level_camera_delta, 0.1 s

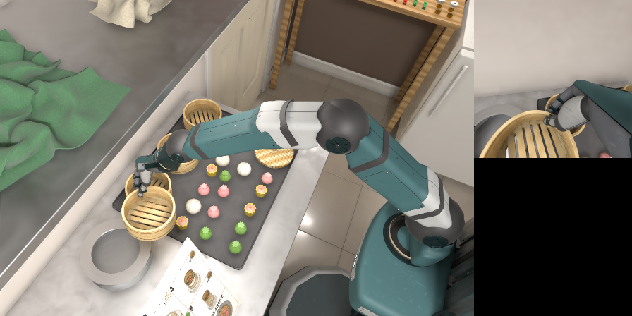R -205 864 504, -28 85 -45, -49 27 83, 0, tips 15 40 124, 20 54 125, 5 56 125. Base. Camera 1016, 5 81 59, 100 -7 0

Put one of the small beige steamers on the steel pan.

R497500497500500500501t504515495i500491496m500495498 B500500500
